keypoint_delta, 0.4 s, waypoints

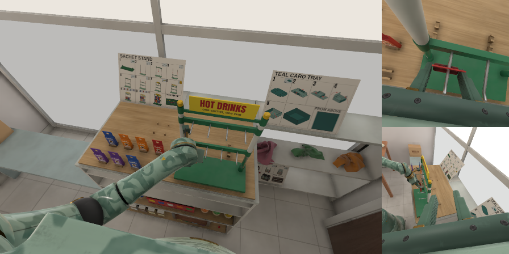R 467 189 279, -74 40 54, 40 -39 83, 31. L 2 620 373, 11 86 49, 98 0 -21, 51. Base. Head 12 50. Camera 774, 0 77 64, 100 0 0

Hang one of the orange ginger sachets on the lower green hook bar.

R500500500 L483452474514498500488498505 B500500500
